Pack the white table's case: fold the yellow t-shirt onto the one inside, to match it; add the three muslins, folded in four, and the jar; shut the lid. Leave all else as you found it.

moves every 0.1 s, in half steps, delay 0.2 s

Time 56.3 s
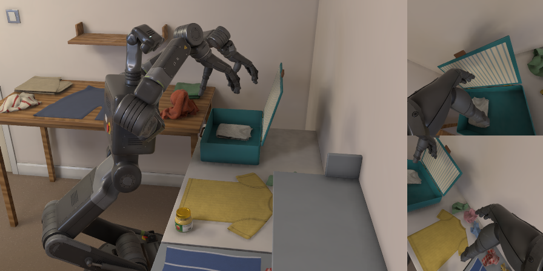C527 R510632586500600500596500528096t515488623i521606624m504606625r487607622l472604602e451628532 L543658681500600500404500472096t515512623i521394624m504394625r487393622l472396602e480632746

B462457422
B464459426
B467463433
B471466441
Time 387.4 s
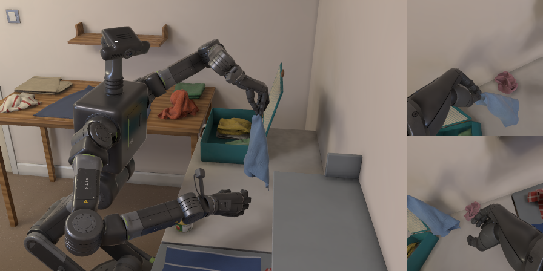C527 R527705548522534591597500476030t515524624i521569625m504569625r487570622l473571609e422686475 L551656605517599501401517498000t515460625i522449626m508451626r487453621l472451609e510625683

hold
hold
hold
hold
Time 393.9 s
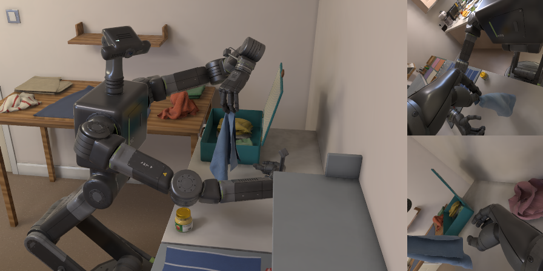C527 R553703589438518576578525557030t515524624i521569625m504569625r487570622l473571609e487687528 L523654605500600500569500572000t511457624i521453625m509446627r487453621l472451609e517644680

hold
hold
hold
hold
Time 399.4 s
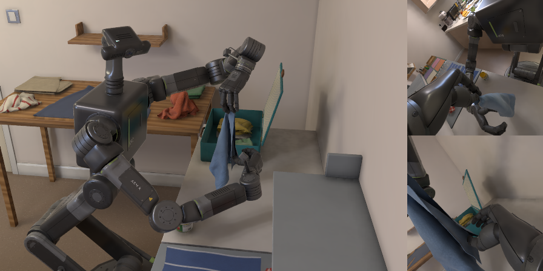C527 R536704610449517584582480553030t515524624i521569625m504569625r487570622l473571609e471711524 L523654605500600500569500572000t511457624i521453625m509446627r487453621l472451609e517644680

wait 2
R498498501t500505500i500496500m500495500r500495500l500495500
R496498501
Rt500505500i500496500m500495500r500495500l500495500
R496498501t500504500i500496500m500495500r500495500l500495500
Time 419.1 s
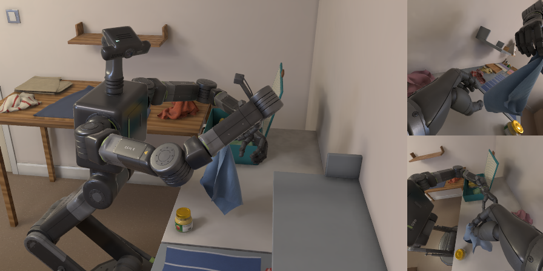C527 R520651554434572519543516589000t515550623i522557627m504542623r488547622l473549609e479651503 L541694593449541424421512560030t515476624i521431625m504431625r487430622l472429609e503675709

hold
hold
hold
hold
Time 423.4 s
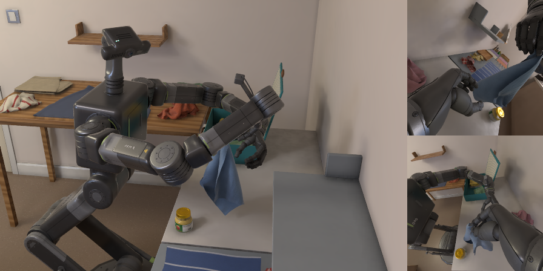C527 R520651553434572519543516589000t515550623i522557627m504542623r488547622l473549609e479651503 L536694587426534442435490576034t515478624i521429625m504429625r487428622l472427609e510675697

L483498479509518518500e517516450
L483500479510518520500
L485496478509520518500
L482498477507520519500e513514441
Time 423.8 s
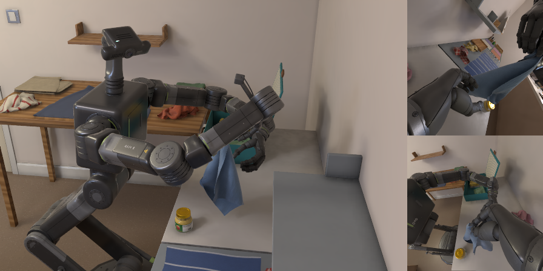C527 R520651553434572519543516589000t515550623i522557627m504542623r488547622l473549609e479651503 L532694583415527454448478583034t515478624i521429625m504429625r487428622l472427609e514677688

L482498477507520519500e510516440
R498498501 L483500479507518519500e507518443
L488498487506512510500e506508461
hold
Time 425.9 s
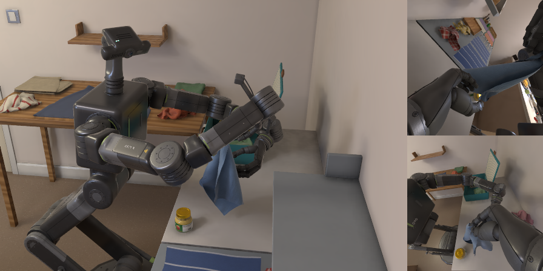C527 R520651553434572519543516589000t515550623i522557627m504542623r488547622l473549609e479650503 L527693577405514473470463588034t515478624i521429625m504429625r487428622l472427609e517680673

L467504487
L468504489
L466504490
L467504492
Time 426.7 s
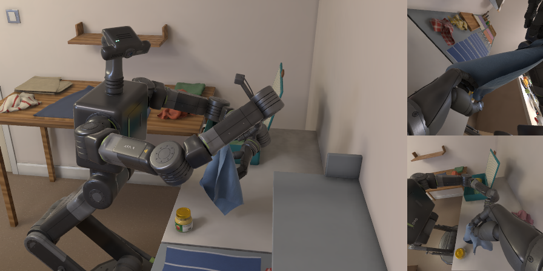C527 R520651553434572519543516589000t515550623i522557627m504542623r488547622l473549609e479650503 L514696572405514473470463588034t515478624i521429625m504429625r487428622l472427609e515684676

hold
L498498501
hold
Lt500494500i500504500m500505500r500506500l501505500
hold
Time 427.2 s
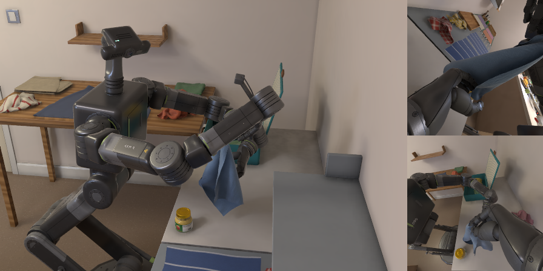C527 R520651553434572519543516589000t515550623i522557627m504542623r488547622l473549609e479650503 L512696572405514473469463588034t515478624i521429625m504429625r487428622l472427609e515683677

Lt500495500m500505500r500506500l500505500
Lt500495500i500504500m500505500r500506500l500505500
Lt500496500m500505500r500506500l500505500
Lt500496500i500504500m500505500r500506500l500506500
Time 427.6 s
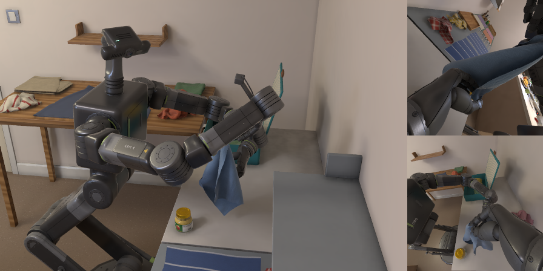C527 R520651553434572519543516589000t515550623i522557627m504542623r488547622l473549609e479650503 L512696572405514473470463588024t515472624i521433625m504434625r487434622l473432610e515683677

Lt500495500i500504500m500505500r500506500l500506500
Li500504500m500505500r500506500l500506500
Lt500495500i500504500m500505500r500506499l500506500
Lt500495500i500504500m500505500r500506499l500506500
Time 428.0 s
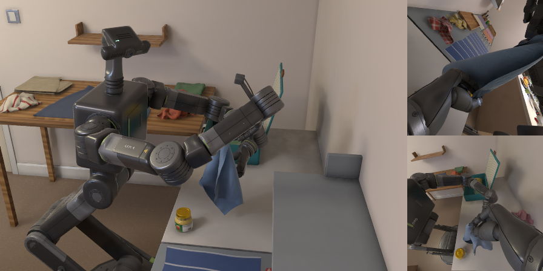C527 R520651553434572519543516589000t515550623i522557627m504542623r488547622l473549609e479650503 L512696571405514473470463588013t515467625i521437625m504440625r487442622l472439610e515683677

Lt500495500i500504500m500505500r500506500l500506500
Lt500495500i500504500m500505500r500505500l500506500
Lt500494500i500504500m500506500
Lt500494500i500505500m500506500
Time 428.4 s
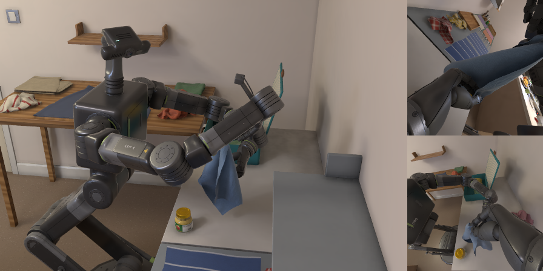C527 R520651553434572519543516589000t515550623i522557627m504542623r488547622l473549609e479650503 L512696571405514473470463588001t515461625i521442625m504447626r487449622l472447610e515683676

Lt500494499i500505500
Lt500495499i500506499
Lt500497498i500507498
Lt501486496m500505497
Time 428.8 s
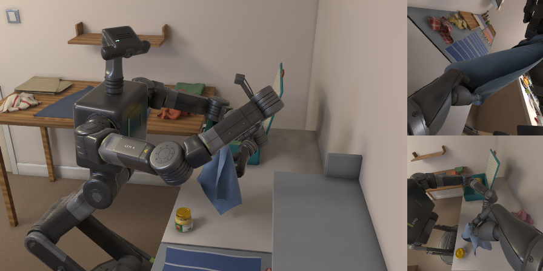C527 R520651553434572519543516589000t515550623i522557627m504542623r488547622l473549609e479650503 L512696571405514473470463588000t515459626i521446626m504450627r487452621l472451610e515683676

Lt502470489i499513495m501509495
Lt505456478i498520490m501512492
Lt506453474i497523488m501513492
Li497524488
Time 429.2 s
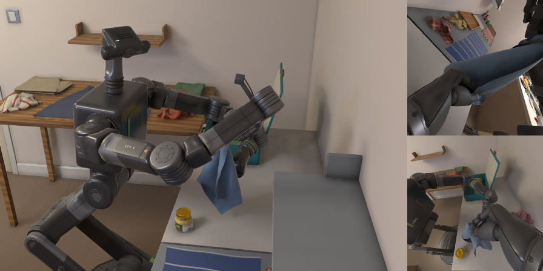C527 R520651553434572519543516589000t515550623i522557627m504542623r488547622l473549609e479650503 L512696571405514473470463588000t515459626i522447626m504452627r487453621l472451610e515683677

Lt506456475
hold
hold
hold
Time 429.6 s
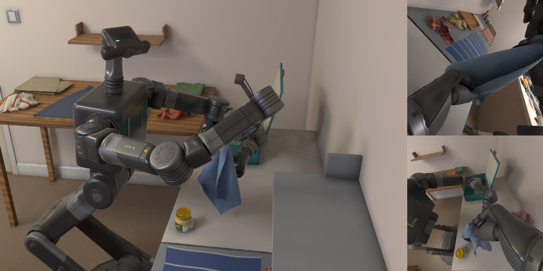C527 R520651553434572519543516589000t515550623i522557627m504542623r488547622l473549609e479650503 L512696571405514473470463588000t515456625i522446626m504452626r487453621l472451610e515683677

hold
hold
hold
hold
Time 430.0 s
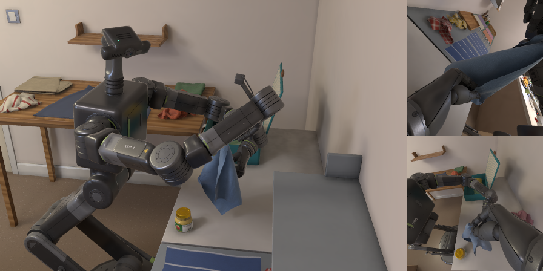C527 R520651553434572519543516589000t515550623i522557627m504542623r488547622l473549609e479650503 L512696571405514473470463588000t515456625i522446626m504452626r487453621l472451610e515683677

hold
hold
hold
hold
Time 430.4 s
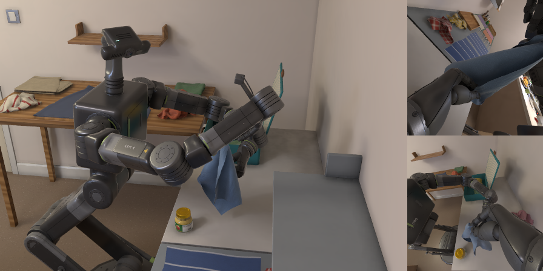C527 R520651553434572519543516589000t515550623i522557627m504542623r488547622l473549609e479650503 L512696572405514473470463588000t515456625i522446626m504452626r487453621l472451610e515683677

hold
hold
L499498503
hold
hold
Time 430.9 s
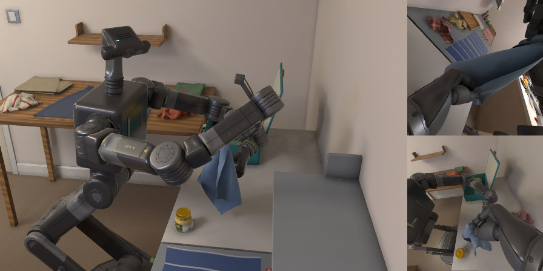C527 R520651553434572519543516589000t515550623i522557627m504542623r488547622l473549609e479650503 L512696572405514473470463588000t515456625i522446626m504452626r487453621l472451610e515683677

hold
hold
hold
R497498503500510500500 L502494516497492493500
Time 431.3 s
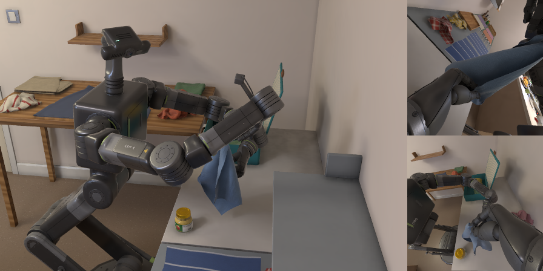C527 R520651553434572519543516589000t515550623i522557627m504542623r488547622l473549609e479650503 L512696572405514473470463588000t515456625i522446626m504452626r487453621l472451610e515683677

R495498504500522500500 L507490534497482486500
R495498504500528500500 L512486545497476482500
R494496507499528498500 L510486546497476482500
R496498506499528498500 L509484544496476480500
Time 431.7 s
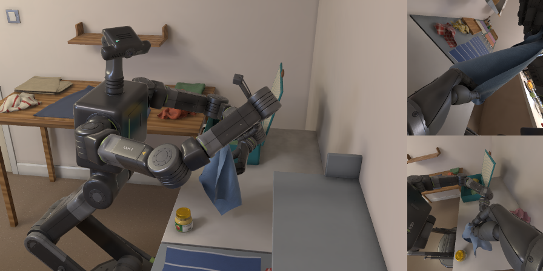C527 R520651554436572525550516585000t515550623i522557627m504542623r488547622l473549609e477651501 L514696575408519466461466586000t515456625i522446626m504452626r487453621l472451610e514683682

R496498506500526500500 L509484544497476482500
R494498507500526500500 L509482544499476481500e475472566
R495498509500528500500 L510480546499478481500e472468565
R493498509500528500500 L510478546499478481500
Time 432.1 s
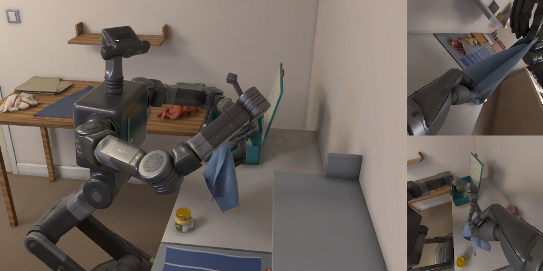C527 R520651555441573536565516574000t515550623i522557627m504541623r488547622l473549609e473653495 L516693583418529451444474578000t515455625i522446626m504452626r487453621l472451610e509680696

R493498509499528498500 L510478546501480482500
R493502509495528498500 L510476546510482483500
R493504509492528497500 L510472546517484484500
R492508512490528496500 L510468546522486485500
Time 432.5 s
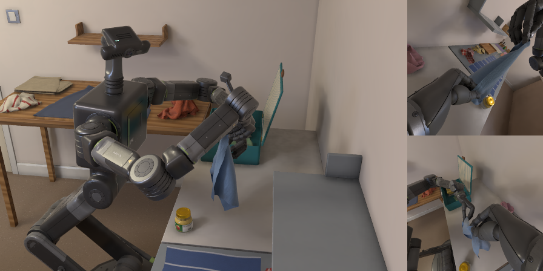C527 R520651557450574545578516561000t515550623i522557627m504541623r488547622l473549609e467654490 L519690592430539440430481569000t515455625i522445627m504453626r487453621l472451610e504673708

R493510514490528496500 L511466548523486487500
R491514515490528496500 L511464548523486487500
R491518515490528496500 L509464548522486485500
R492520516490528496500 L507464545524486484500
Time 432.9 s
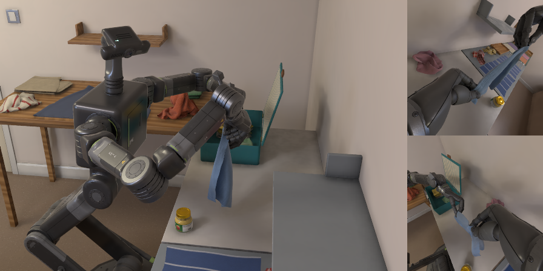C527 R519654560460578549588517544000t515550623i522557627m504541623r488547622l473549609e463653486 L522685601441554440421479558000t515455625i522445627m504453625r487453621l472451610e499664715

R492520518488528496500 L507464545524486486500
R492520518487526499500 L504468542523488488500e487462510
R494520517487524501500e498482501 L503470540524488490500
R493524520488522503500 L501472539527490491500
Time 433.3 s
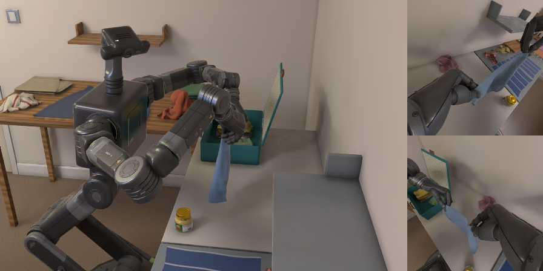C527 R518658563472582549595518525000t515550623i522557627m504541622r488547622l473549609e459652484 L524679610453568444414479547000t516454625i522444627m504454625r487453621l472451610e495656720

R494524522486520503500 L502472536529490491500
R493528525486518503500 L499476535529490492500
R493528526486518503500 L499476535527490493500
R493530526486518503500 L496476534527490493500
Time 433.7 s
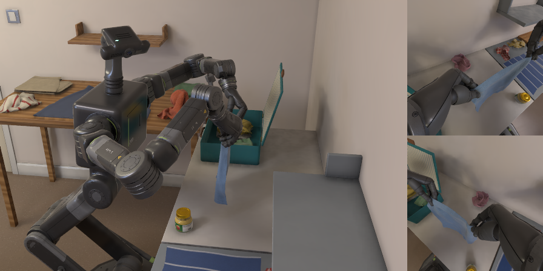C527 R517663567477586545597521509000t515551622i522557627m504541622r488547622l473549609e460649485 L525674618461580454410477536000t516454625i522444627m504454625r487453621l472451610e493650721

R495530526486518503500 L495478530525490492500
R496518517 L495486519517494495500
R496506506 L497494508
hold
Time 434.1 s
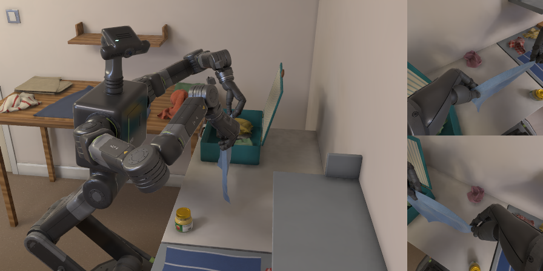C527 R517670572480589540597524496000t515551622i522557627m504541622r488547622l473549609e464647488 L525670625468589466406476526000t516453625i523444627m504454625r487453621l472451610e493645720

hold
hold
hold
hold
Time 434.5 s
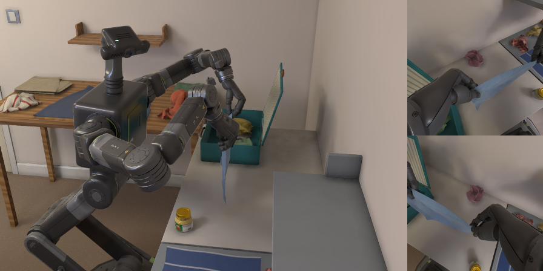C527 R517670572480590540597524495000t515551622i522557627m504541622r488547622l473549609e465646489 L525670625468589468406476525000t516453625i523444627m504454625r487453621l472451610e494644720

hold
hold
L497498497
hold
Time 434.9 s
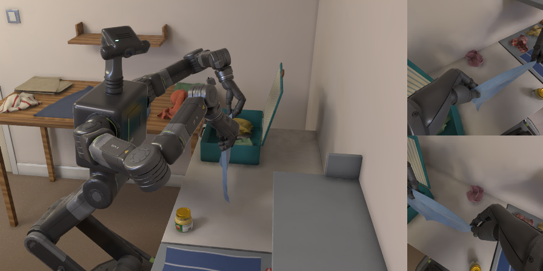C527 R517670572480590540597524495000t515551622i522557627m504541622r488547622l473549609e465646489 L525670625468589468406476525000t516453625i523444627m504454625r487453621l472451610e494644720

hold
L497498499502500499500
hold
hold
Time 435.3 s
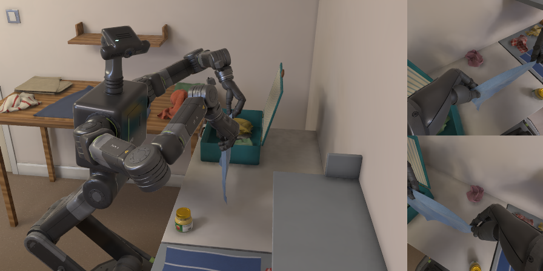C527 R517670572480590540597524495000t515551622i522557627m504541622r488547622l473549609e465646489 L525670625468589468406476525000t516453625i523444627m504454625r487453621l472451610e494644720

hold
hold
hold
hold
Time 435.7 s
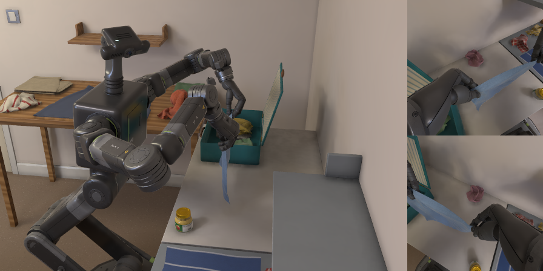C527 R517670572480590540597524495000t515551622i522557627m504541622r488547622l473549609e465646489 L525670625468590469406476525000t516453625i523444627m504454625r487453621l472451610e494644719

hold
hold
hold
hold
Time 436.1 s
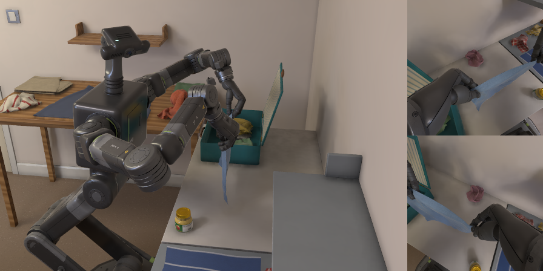C527 R517670572480590540597524495000t515551622i522557627m504541622r488547622l473549609e465646489 L525670625468590469406476525000t516453625i523444627m504454625r487453621l472451610e494644719

hold
R486516503498502501500 L486514502502500499500
R478534505496502501500 L477532503504500499500
R475544503494500500500 L475544502504500500500
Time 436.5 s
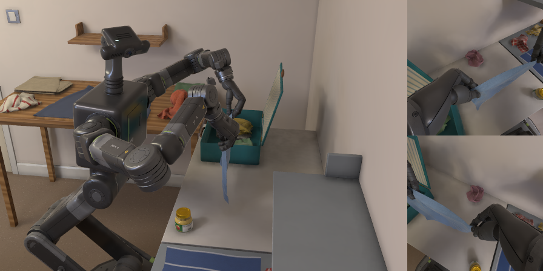C527 R517670572480590540597524495000t515551622i522557627m504541622r488547622l473549609e465646489 L525670625469590469406476525000t516453625i523444627m504454625r487453621l472451610e494644719

R484540502494500500500 L483540500504500500500
R496536500496500501500 L496536500505500502500
R506532498500498504500 L506532500503500503500
R514530497500498506500e502508499 L514530497502502506500
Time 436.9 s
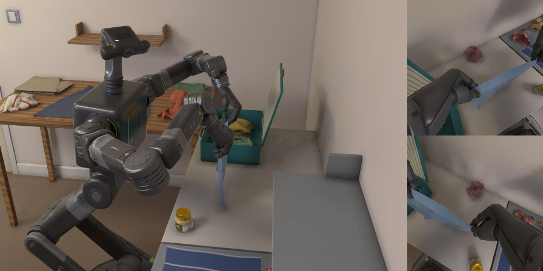C527 R513678573479591537597524494000t515551622i522557627m504541622r488547622l473549609e464649488 L521679626469590471406475525000t516453625i523444627m504454625r487453621l472451610e493646721

R520528496500498506500e505508502 L520528496500502504500
R525526497 L524526495500502504500
R526526496501500502500 L526526496
R530524494501500502500 L530524494
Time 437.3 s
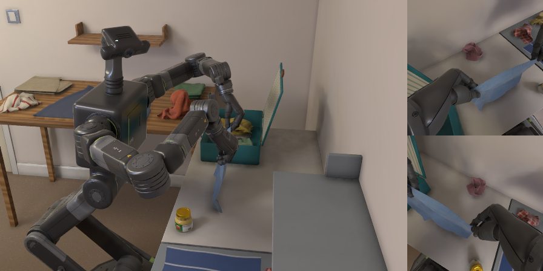C527 R516685572475590536596528495000t515551622i522557627m504541622r488547622l473549609e465651489 L525685625465590472407472525000t516453625i523444627m504454625r487453621l472451610e495648720

R534524493 L534526493e513504488
R537524491 L536524492
R538526493 L540524492
R540524492 L541524494
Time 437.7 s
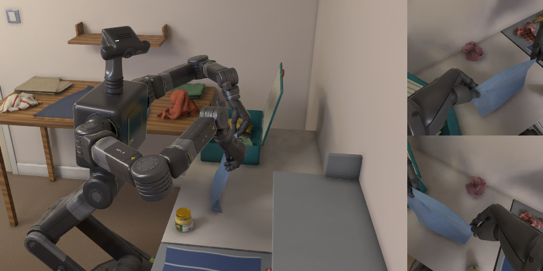C527 R523690571474589537595529496000t515551622i522558627m504541622r488547622l473549609e467654490 L531690624464589472408471526000t516453625i523444627m504454625r487453621l472451610e497650718

R540524492499500498500 L540524492
R542524492499502496500 L540524492501498497500
R543524494500502496500 L542524492500498496500
R545524493500502496500 L543526494
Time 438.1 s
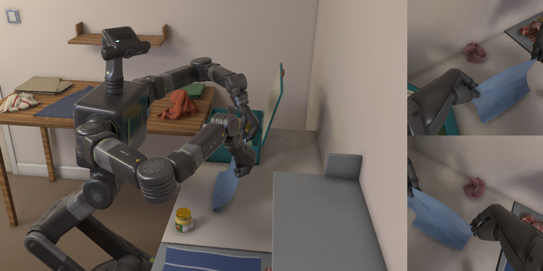C527 R531695570474590536596529496000t515551622i522558627m504541622r488547622l473549609e470658492 L540695623464589472408471526000t516453625i523444627m504454625r487453621l472451610e500652715

R545526493500502496500 L543524494499498496500
R545524493e516508517 L545524493500498496500
R544522491499502496500 L545524493500498496500
R542520492498502494500 L542522492500500496500
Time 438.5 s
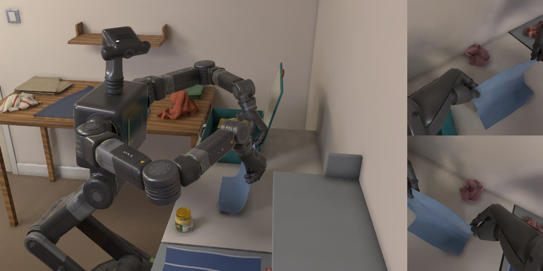C527 R541701569477590537596527495000t515551622i522557627m504541622r488547622l473549609e473661495 L549701621467590472407473524000t516453625i523444627m504454625r487453621l472451610e503654711

R540522492500502494500 L540522492498498494500
R538520493499502492500 L540518492499498492500e512504482
R538518493499504492500 L538518493499496492500
R538516493498504490500 L537514491498496490500
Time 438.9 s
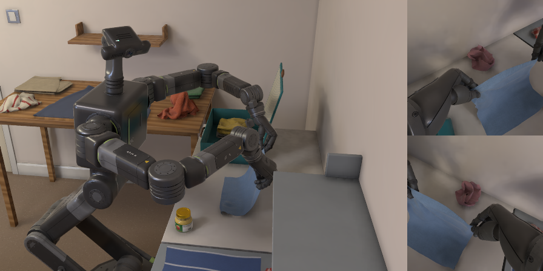C527 R549705567480591536597524494000t515551622i522557627m504541622r488547622l473549609e475662498 L557706620469591471406476524000t516453625i523444627m504454625r487453621l472451610e506657707

R536516494498504490500 L536516494498496490500
R536516492498504490500 L536516494498496490500
R536514492500504489500 L535516495500496489500
R535514495500504489500 L534514493500496489500
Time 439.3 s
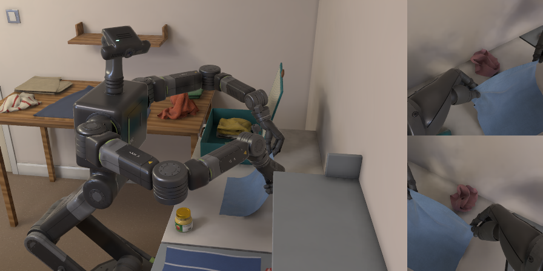C527 R557709566486592535598518491000t515551622i522557627m504540622r488547622l473549609e477665501 L566709619476592470404482522000t516453625i523444627m504454625r487453621l472451610e508658704

R535514495498504490500 L534512493498496490500
R532512494498504490500 L534512493498496490500
R530510494498504490500 L530510494499496492500
R520506496 L518506497500498494500
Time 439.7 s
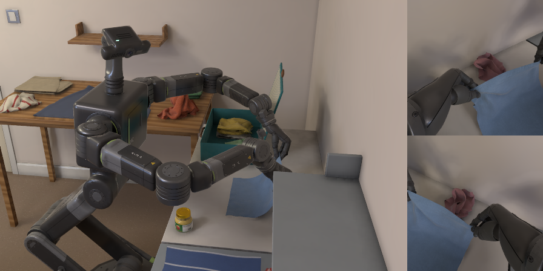C527 R565712565493593535599512489000t515551622i522557627m504540622r488547622l473549609e479667503 L573713617482593468403488520000t516453625i523444627m504454625r487453621l472451610e510660702

hold
hold
L497496499
hold
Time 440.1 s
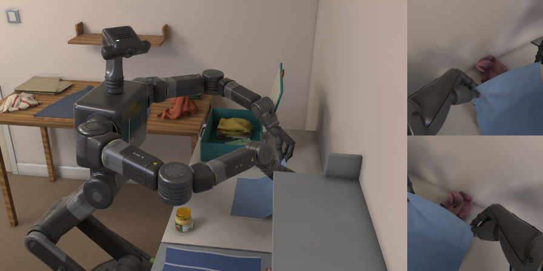C527 R569714564497594534599508488000t515551622i522557627m504540622r488547622l473549609e480668505 L577714617486594468402491519000t516453625i523444627m504454625r487453621l472451610e511661700

hold
hold
R484498502499504492500e492494486 L486498503501496491500
R470498506496506484500 L473498507500494483500
R458500508494506479500 L463500509500494478500e478498537
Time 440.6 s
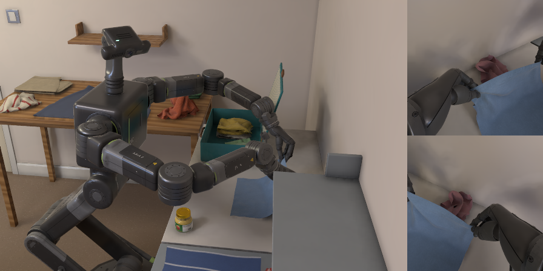C527 R569714564497594534599508487000t515551622i522557627m504540622r488547622l473549609e480668505 L577714617486594468402492519000t516453625i523444627m504454625r487453621l472451610e511661700

R458498508494506479500 L462500507500494478500
R458502508494508479500 L462502507500492478500
R460506508494508481500 L461504505498492479500
R460508508496508480500 L461506505498492479500
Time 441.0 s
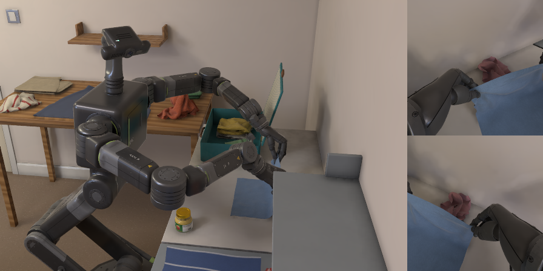C527 R562714566511595530598494483000t515551622i522557627m504540622r488547622l473549609e476668500 L571714618501595467401506514000t516453625i523444627m504454625r487453621l472451610e507661706

R459508506496506480500 L461508505499494481500
R455512507497506482500 L458512504499494481500
R455516507497506482500 L455516507497494482500
R455522507498506484500e481530490 L455522505497494482500
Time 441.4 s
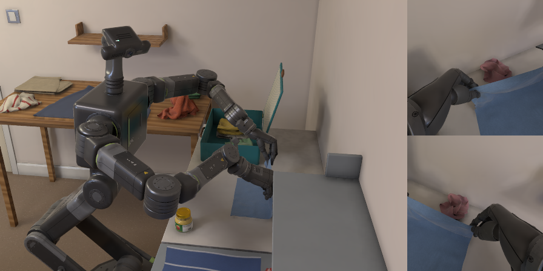C527 R555716567525593526596480479000t515551622i522557627m504540622r488547622l473549609e472673496 L564716620515593467402519509000t516453625i523444627m504454625r487453621l472451610e503665711

R457524506498506484500 L457524506498494484500
R459524506498506484500 L458524504498496484500
R461526505498504486500 L461524505498496486500e488524507
R465524503497504488500 L464524506498496490500e490520506
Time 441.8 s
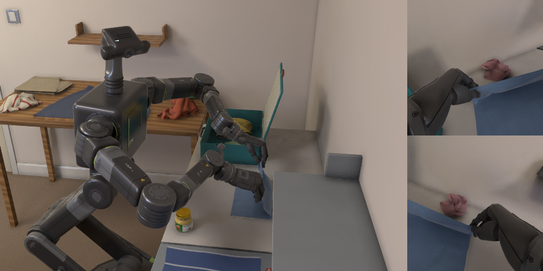C527 R547720568537590524592469475000t515551622i522557627m504540622r488547622l473549609e468679494 L556720621527590466405531505000t516453625i523444627m504454625r487453621l472451610e500671714

R467524505499502492500 L467524505499498492500e491518504
R470524506500502494500 L469526504500498494500
R472526505500502494500 L471524503500498494500
R472526505500502494500 L471526503500498494500
